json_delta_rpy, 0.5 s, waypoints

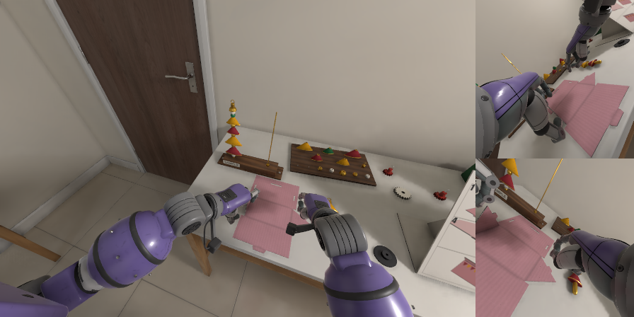R 469 -118 53, 15 1 -99, 99 -2 15, 0, tips 33 78 94, 29 110 122, 6 40 64, -10 37 59. L 438 62 77, 28 -20 -94, -76 55 -34, 32, tips 16 -14 107, 16 -79 108, 6 -44 74, -10 -40 66. Base. Camera 155 19 566, 70 17 -69, 23 -97 0

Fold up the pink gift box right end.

{"right": {"position": {"x": 13.0, "y": -14.5, "z": 10.3}, "rotation": {"roll": -0.6, "pitch": 3.4, "yaw": -6.4}, "thumb": {"thumb_x": -0.1, "thumb_y": -0.1, "thumb_z": 0.0}, "index": {"index_x": 0.2, "index_y": -0.1, "index_z": 0.1}, "middle": {"middle_x": 0.0, "middle_y": 0.0, "middle_z": -0.1}, "ring": {"ring_x": 0.0, "ring_y": 0.0, "ring_z": -0.1}}, "left": {"position": {"x": 0.3, "y": 0.0, "z": -0.2}, "rotation": {"roll": -0.1, "pitch": 0.2, "yaw": 0.0}, "grip": 0.34, "thumb": {"thumb_x": -0.1, "thumb_y": 0.2, "thumb_z": 0.0}, "index": {"index_x": 0.0, "index_y": -0.1, "index_z": 0.0}, "middle": {"middle_x": 0.0, "middle_y": 0.0, "middle_z": 0.1}, "ring": {"ring_x": 0.0, "ring_y": 0.0, "ring_z": 0.1}}, "base": {"forward": 0.1, "left": 0.0, "turn_left": 0.0}}
